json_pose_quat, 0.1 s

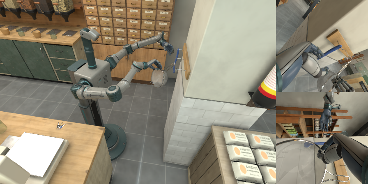R 511 309 1161, 84 22 -49, 2 90 44, 0, tips 17 41 122, 20 53 120, 3 47 122, -12 48 118, -28 50 106. L 521 503 1236, 22 -97 -8, -95 -23 23, 41, tips 15 -19 122, 21 -75 123, 4 -75 123, -13 -76 120, -27 -78 107. Camera 784 -766 1897, -29 67 -68, 91 42 2
{"right": {"position": [0.511, 0.309, 1.161], "rotation": [0.468, 0.117, 0.854, 0.194], "gripper": 0.000, "thumb": [0.017, 0.041, 0.122], "index": [0.020, 0.053, 0.120], "middle": [0.003, 0.047, 0.122], "ring": [-0.012, 0.048, 0.118], "little": [-0.028, 0.050, 0.106]}, "left": {"position": [0.521, 0.503, 1.236], "rotation": [0.484, 0.622, -0.390, 0.477], "gripper": 0.041, "thumb": [0.015, -0.019, 0.122], "index": [0.021, -0.075, 0.123], "middle": [0.004, -0.075, 0.123], "ring": [-0.013, -0.076, 0.120], "little": [-0.027, -0.078, 0.107]}}

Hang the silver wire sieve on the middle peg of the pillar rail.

{"right": {"position": [0.511, 0.311, 1.161], "rotation": [0.492, 0.111, 0.846, 0.175], "thumb": [0.018, 0.070, 0.106], "index": [0.020, 0.039, 0.115], "middle": [0.004, 0.050, 0.123]}, "left": {"thumb": [0.015, -0.020, 0.122], "index": [0.021, -0.076, 0.123]}}
